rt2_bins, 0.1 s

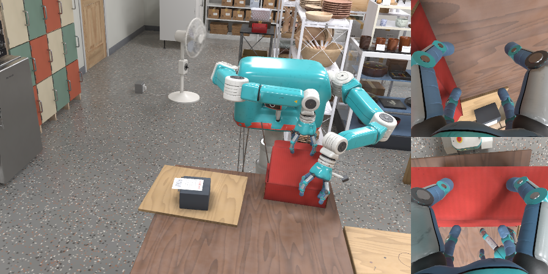R 390 74 194, -10 2 -100, 79 62 -7, 92, tips 0 -53 123, 54 0 123, 0 52 123, -53 0 123. L 572 99 88, 25 -30 -92, 82 57 4, 90, tips 0 52 123, 51 0 123, 0 -52 124, -52 0 123. Base. Camera 1861 -228 940, -89 -6 -45, -8 100 4

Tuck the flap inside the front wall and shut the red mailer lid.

0 127 128 123 126 112 128 68 128 128 128 128 128 128 128 128 128 128 128 128 126 126 125 127 131 130 72 128 128 128 128 128 128 128 128 128 128 128 128 128 128 128
